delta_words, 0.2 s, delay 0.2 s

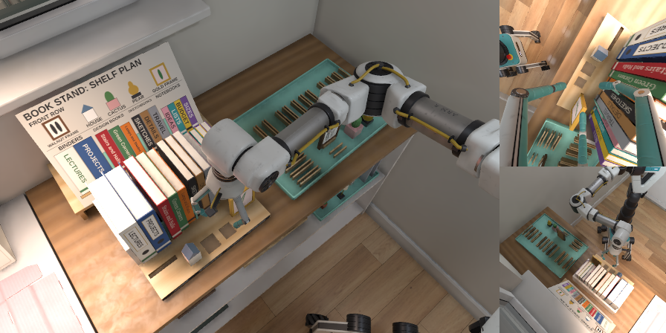R -62 829 378, -8 100 2, -64 -7 76, 76, tips 0 -45 200, 39 22 199, -39 22 200. Base. Camera 1007, 0 85 52, 100 0 0

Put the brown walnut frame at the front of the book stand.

R right 81 down 1 away 80 tipaway 1 tipleft 1 open 1t500500500i500500500m500500500 B500500500
